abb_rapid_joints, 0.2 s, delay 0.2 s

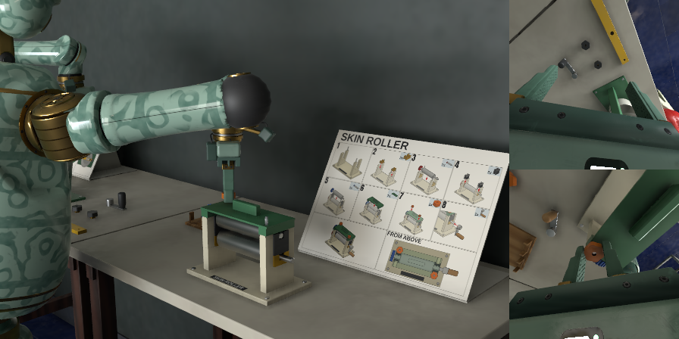R joints 118 58 -107 119 -114 100 68, 438 -260 162, -1 0 -100, -65 -76 0, 28. L joints 139 66 -117 124 142 -108 134, 400 298 233, 0 -1 -100, -71 70 -1, 110. Torso joints 273. Base. Camera -495 -1299 547, 68 70 -23, 71 -70 -1
T_ROB_R: MoveAbsJ [117.7,57.9,-107.4,118.7,-113.6,100.4,68.3], vmax, fine, tool0;
T_ROB_R: g_MoveTo 27.9;
T_ROB_L: MoveAbsJ [139.3,66.4,-117.0,124.0,142.3,-108.0,133.7], vmax, fine, tool0;
T_ROB_L: g_MoveTo 110.0;
Set_torso [273.1];
Set_base [0.0,0.0,0.0];

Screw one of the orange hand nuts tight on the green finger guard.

T_ROB_R: MoveAbsJ [114.5,58.2,-103.1,118.3,-115.7,103.9,121.5], vmax, fine, tool0;
T_ROB_R: g_MoveTo 0.0;
T_ROB_L: MoveAbsJ [139.6,66.4,-116.9,124.0,142.7,-108.3,133.8], vmax, fine, tool0;
Set_torso [271.3];
Set_base [0.0,0.1,0.0];
